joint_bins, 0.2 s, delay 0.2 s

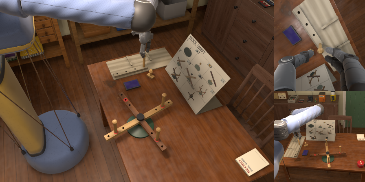R joints 81 22 -107 88 -69 -8 100, 767 -53 920, 0 0 -100, 56 83 0, 36, tips 0 -30 176, 15 28 178, -15 29 178. Torso joints 927. Base. Camera 338 -1143 1917, 21 61 -77, 95 -32 1

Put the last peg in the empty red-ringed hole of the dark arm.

124 127 126 123 132 126 125 45 128 129 128 128 127 128 128 127 128 128 128 128 128
